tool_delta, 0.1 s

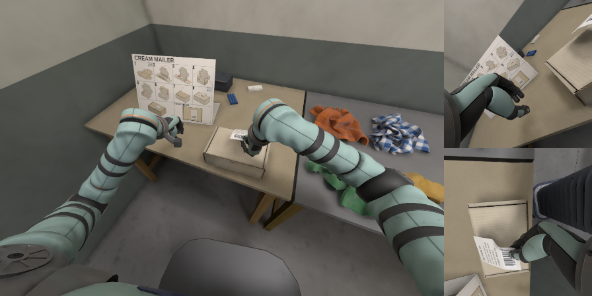R 70 393 330, -32 51 80, 8 85 -52, 0, tips 12 33 105, 17 41 105, 4 43 105. L -166 394 359, 1 99 16, -15 16 -98, 17, tips 13 -25 105, 18 -54 105, 3 -54 105. Base. Head 10 44. Camera 551, -2 80 60, 100 3 0

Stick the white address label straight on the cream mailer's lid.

R502508502504502504500t502505499i500497499m500498499 L532481508498502529499t500500500i500500501m500500500 B500500500
